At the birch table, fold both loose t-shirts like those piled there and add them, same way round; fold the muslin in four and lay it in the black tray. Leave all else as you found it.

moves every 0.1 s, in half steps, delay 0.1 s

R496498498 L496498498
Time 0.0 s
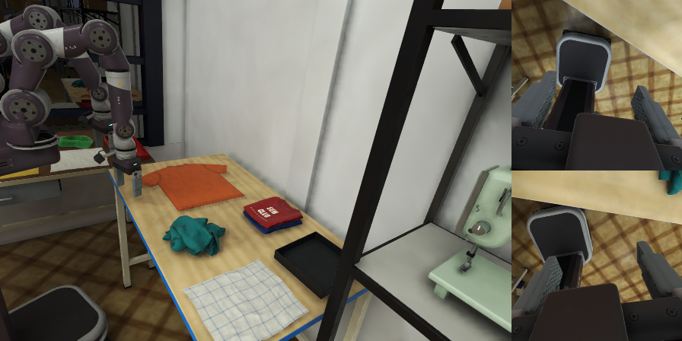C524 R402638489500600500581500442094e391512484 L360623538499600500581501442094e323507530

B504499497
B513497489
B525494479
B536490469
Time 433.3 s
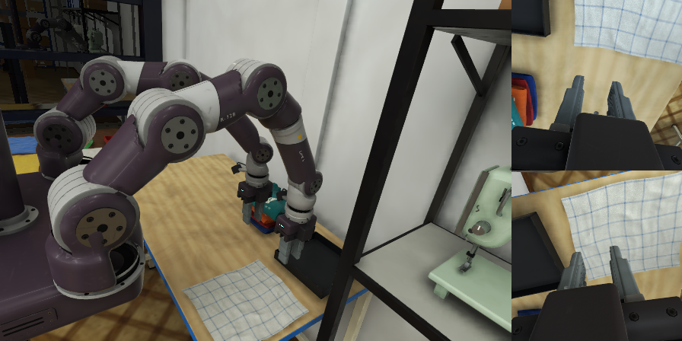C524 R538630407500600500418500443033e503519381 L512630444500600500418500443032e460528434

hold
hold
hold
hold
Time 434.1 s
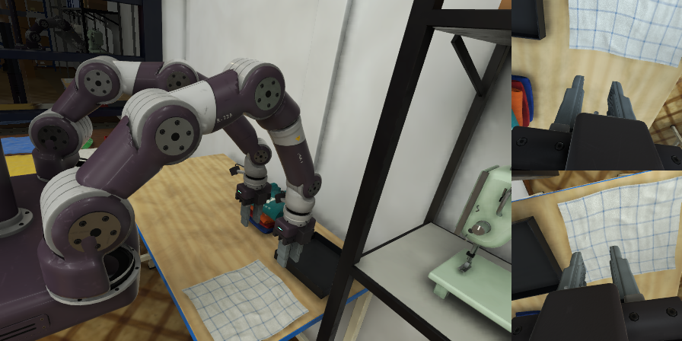C524 R537630405500600500418500443033e502519379 L511630442500600500418500443032e459527432

R507512503 L505512503
R514526507 L514526504
R524542509 L523542507
R532556513 L530554507
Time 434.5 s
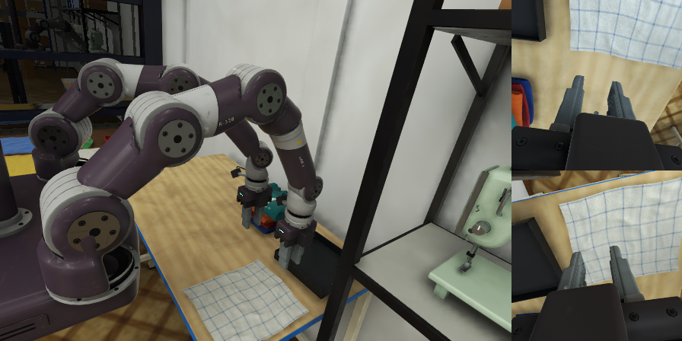C524 R539633406500600500418500443033e504522380 L513633443500600500418500443032e461531432

R532562513 L530562507
R530562512 L528564507
R524564509 L522564506
R518566509 L517564506
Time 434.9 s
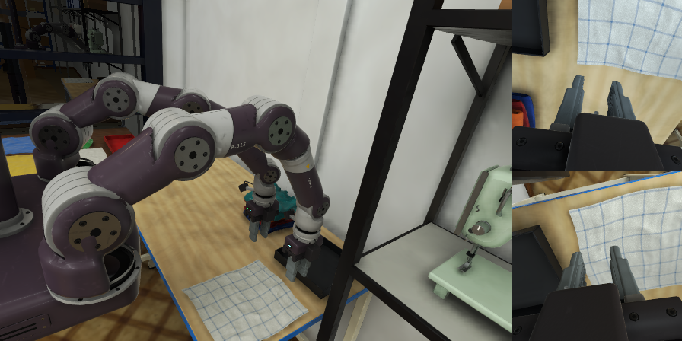C524 R547647408499600499418499443033e510536383 L520647445499600500418499443032e467545434

R516566508 L514566504
R514568507 L511568505
R511568505 L511570505
R507566503 L509568504
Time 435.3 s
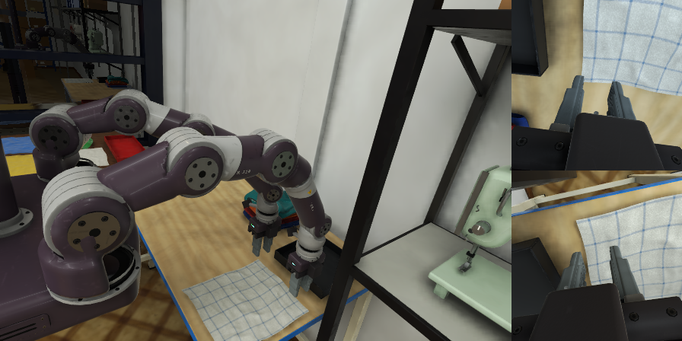C524 R551662410499600499418499443033e513552384 L523662446499600500418499443032e470561434

R504554502 L504554502
R502538501 L499536502
R498518499 L497518501
hold
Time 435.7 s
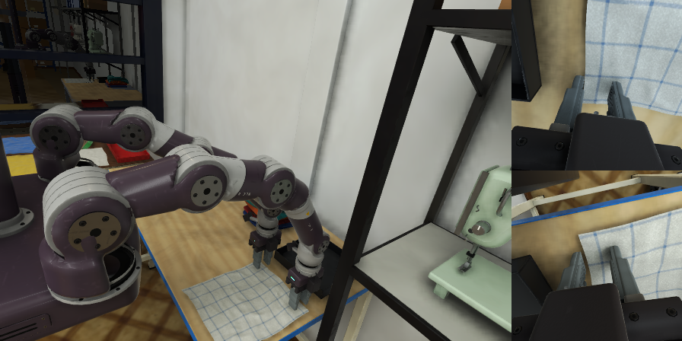C524 R553675411499600500418499443033e514565385 L525674446499600500418499443032e470576435

R497498501 L498498499
hold
hold
R500500500 L497502501
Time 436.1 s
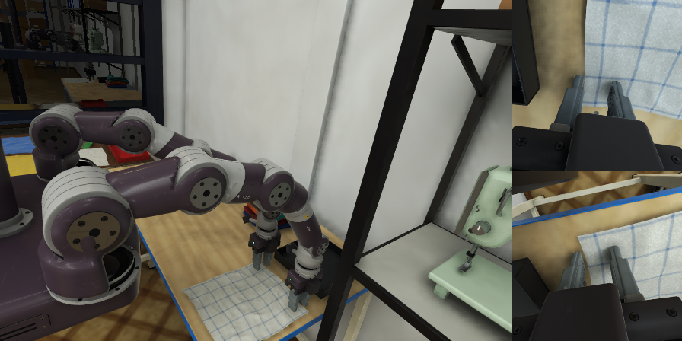C524 R553675411500600500418500443033e514566385 L525675446500600500418500443032e470577435

R500506500 L499506502
R497506501 L499508502
R496506500 L498506499e502508501
Le502500501
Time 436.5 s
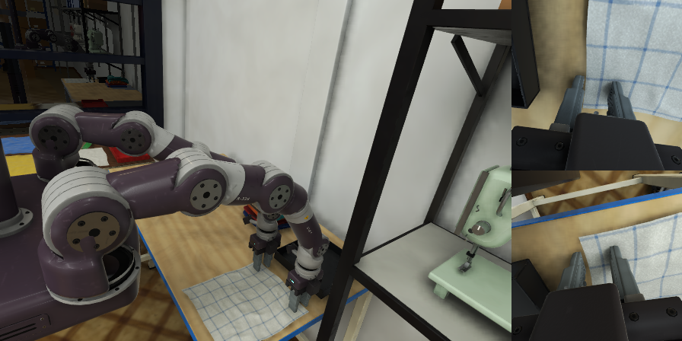C524 R553676411500600500418500443033e514567385 L525677446500600500418500443032e470579435

hold
hold
L497500501
hold
L497502501
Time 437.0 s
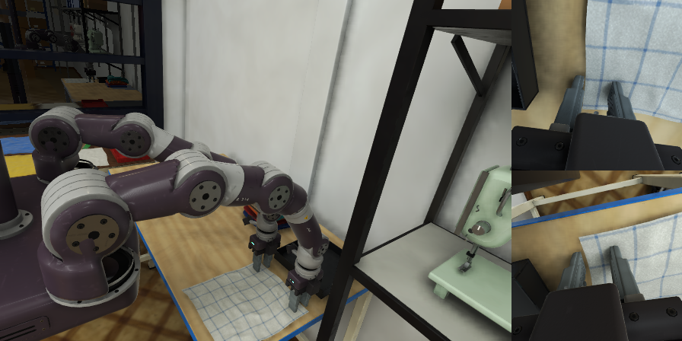C524 R553676411500600500418500443033e514567385 L525677446500600500418500443032e470579435

R496506498500500500495 L498504499500500500496
R495506497 L496504498
R493506497500500500490 L495504497501500498492
R491506496 L493504497
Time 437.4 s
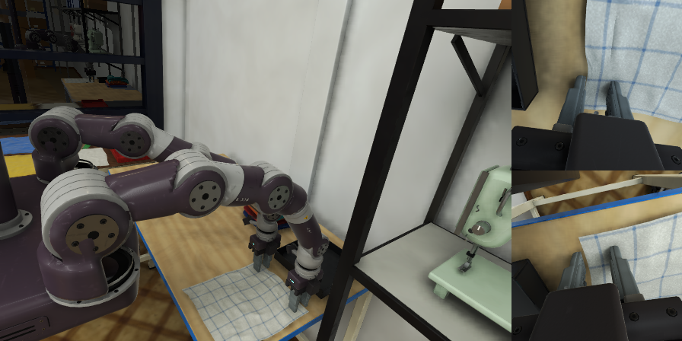C524 R553676411500600500418500443032e514567385 L525677446500600500418500443023e470579435

R489506495500500500486 L491504496500500500494
R489506495 L489504495
R491506496500500500493 L491504496500500500497
R490506493 L491504496
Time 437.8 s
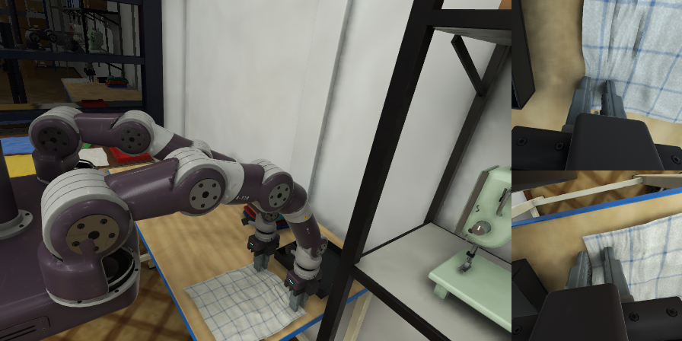C524 R552676410500600500418500443015e514566385 L524677446500600500418500443014e470577434

R490506493500500500494 L491504496498500499496
R490506493 L491504496
R489506495500500500497 L491504496500500500497
R489506495499500502500 L491504496
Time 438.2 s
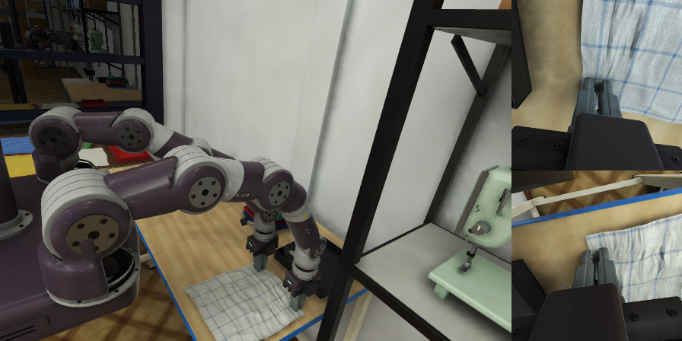C524 R551676410501600500418500443001e514565384 L523677445500600500418500443002e470576434

R491506496499500502507 L493504497500500500505
hold
hold
R498498499500500500500 L498498499500500500500
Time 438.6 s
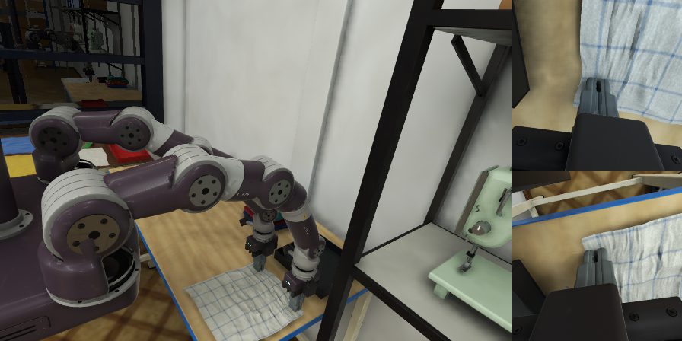C524 R550676409500600500418501443004e514564384 L523677445501600500418501443004e470575434

hold
hold
hold
hold
R498492499 L496492500
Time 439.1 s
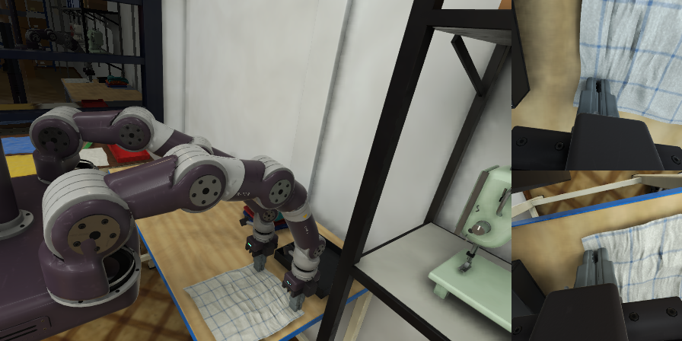C524 R550676409500600500418500443005e514564384 L523677445501600500418501443004e470575434

R496486498500500500520 L496486500499500502521
R495484497 L496482498
R492484494500500500540 L495484497500500500527
R492488494500500500523 L493490497
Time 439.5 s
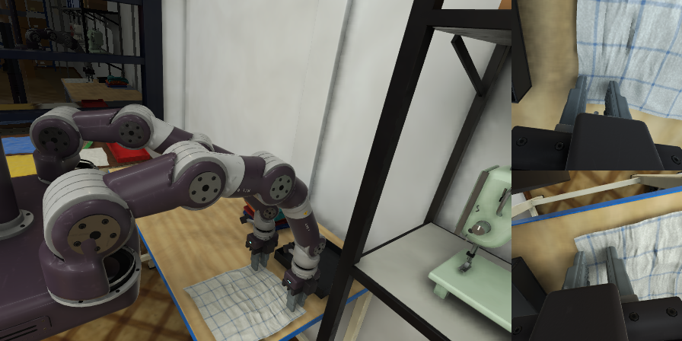C524 R550674409500600500418500443039e514562384 L523674445500600500418500443039e470572434

R491496496500500500510 L493496497500500500507
R493500497 L495502497
R491504496 L496504498
R495506497 L498504499
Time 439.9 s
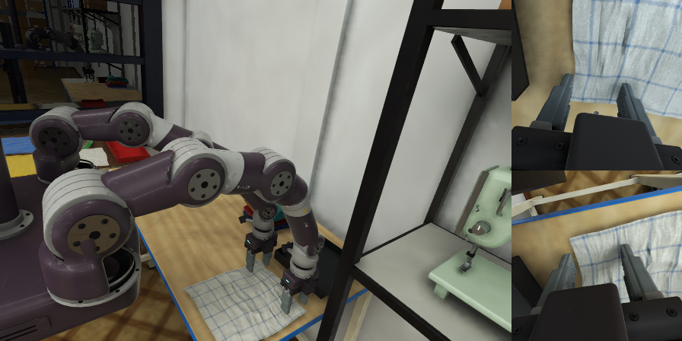C524 R549673408500600500418501443057e514560384 L522674444500600500418500443055e470571434

R496504498 L498502499
hold
hold
hold
R496506500 L496506500
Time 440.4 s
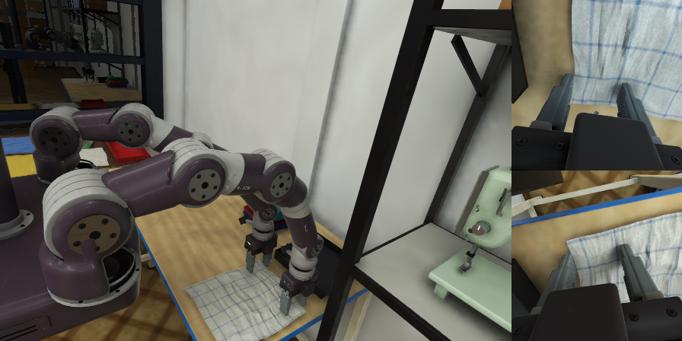C524 R548674408500600500418500443057e514560384 L522675444500600500418500443055e470572434

R496512498 L494512499
R496512498 L495512497
R498508499 L496508498
R496506498 L496506498
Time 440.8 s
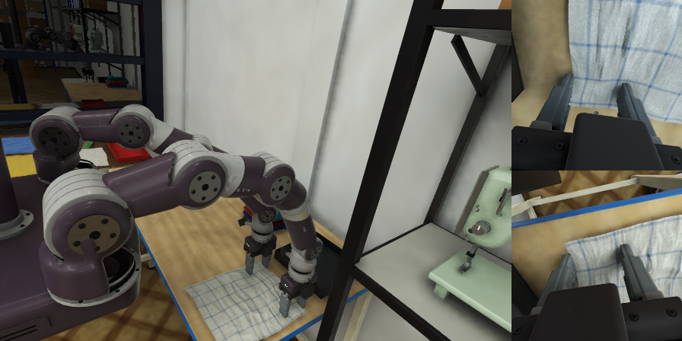C524 R548676407500600500418501443057e514562384 L521677444500600500418500443055e470573434

R496506498500500500494 L496506500500500500496
R495506497
R495506497500500500496 L495506497500500500492
R495506497 L495506497
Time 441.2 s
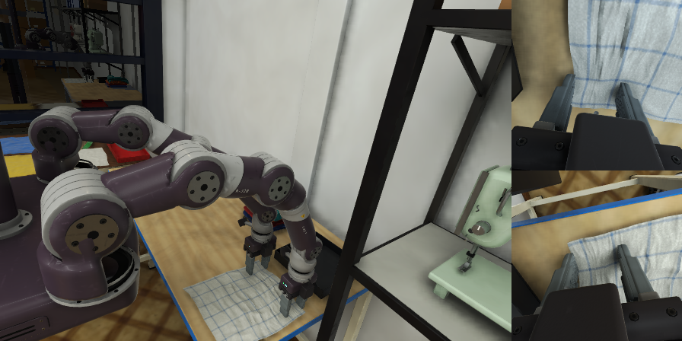C524 R548676407501600500418501443051e514562384 L521677444499600500418500443051e470574434

R495506497500500500496 L495506497499500497497
R493506497 L493506497
R493506497499500502496 L495506497500500500497
R491506496 L493506497
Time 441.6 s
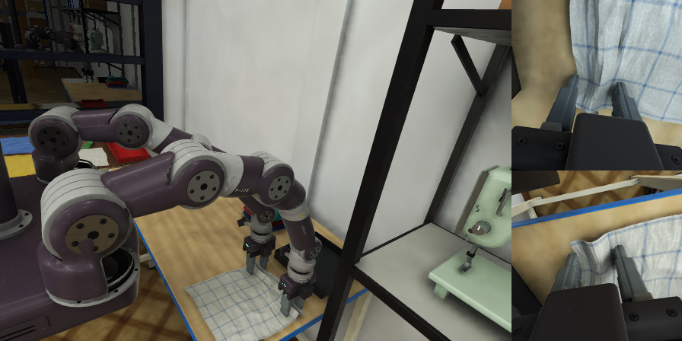C524 R548676407501600500418501443043e514562384 L521677443500600500418500443042e470573434

R491506496500500500496 L493506497501500498495
hold
R492506494499500502496 L493506497500500500497
R492506494
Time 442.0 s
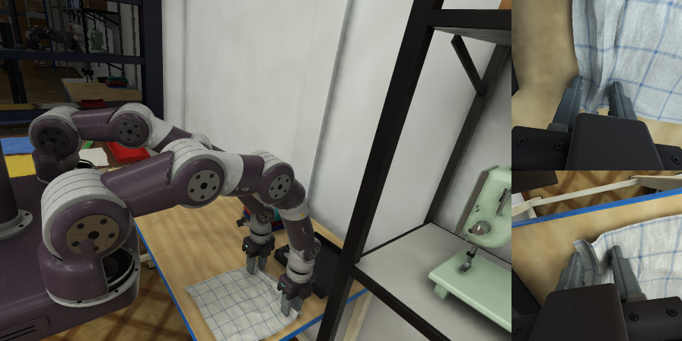C524 R547676407501600500418501443035e514561384 L520677443500600500418500443034e470572433

R491506496 L493506497
hold
hold
hold
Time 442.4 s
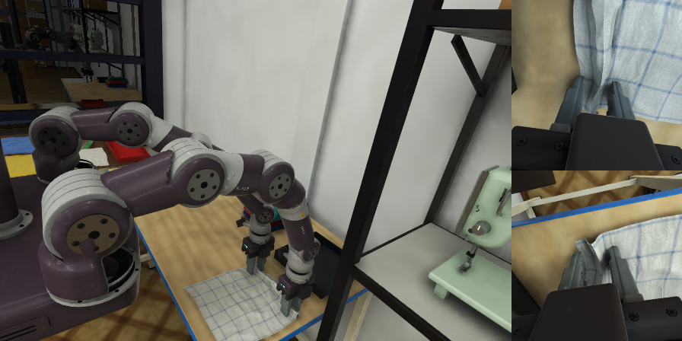C524 R546676406501600500418501443031e514561384 L520677442500600500418500443031e470572433

R494506495500500500494 L493506497498498499495
R492506494500500500490 L493504497498498499490
R492504494 L493504497500500500500
R491504496499500502494 L492504498500500500495
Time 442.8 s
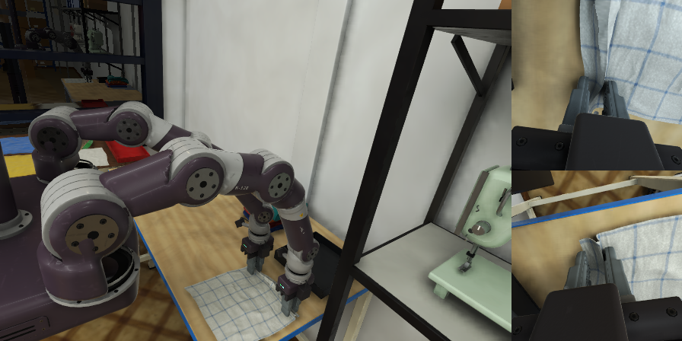C524 R546676406501600500418501443021e514561384 L519677442500600500418500443021e470571433

R491504496 L491504496
R491504496499500502495 L493504497500500500495
R489504495 L490504498
R492504494500500500496 L492504498500500500496
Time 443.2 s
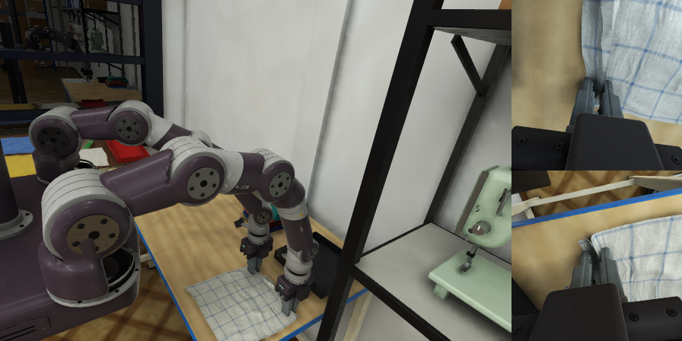C524 R545676405500600500418500443012e513560384 L518677441500600500418500443011e470570433

R492504494 L491504496
R491504496 L491504496
hold
R493504497
